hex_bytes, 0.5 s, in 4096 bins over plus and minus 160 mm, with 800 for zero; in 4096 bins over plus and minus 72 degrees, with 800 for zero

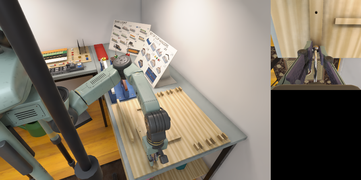R 61 640 317, 0 100 0, 94 0 33, 15. Base. Camera 681, -2 63 77, 100 3 0

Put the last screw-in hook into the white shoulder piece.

9F37D1610800800800FFF800800800
